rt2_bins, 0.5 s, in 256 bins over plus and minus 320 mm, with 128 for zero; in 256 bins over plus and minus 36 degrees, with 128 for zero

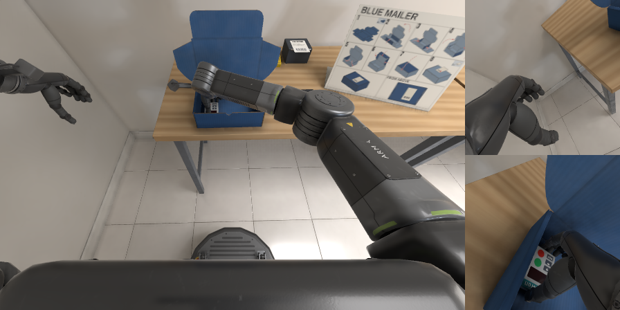R 607 91 882, 0 0 -100, 100 4 0, 82, tips 15 -4 125, 20 94 127, 4 92 125, -12 92 121, -28 92 108. L 464 451 1013, 0 0 -100, -100 1 0, 73, tips 15 -3 124, 21 -91 126, 4 -91 125, -12 -91 122, -27 -92 108. Base. Head 0 55. Camera 89 3 1354, 53 0 -85, 0 -100 0

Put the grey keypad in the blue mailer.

0 128 128 128 128 128 128 13 128 125 127 128 130 128 128 131 128 128 131 128 128 130 127 128 128 128 128 128 128 61 128 128 128 128 128 128 128 128 128 128 128 128 128 128 128 128 128 128 128 128
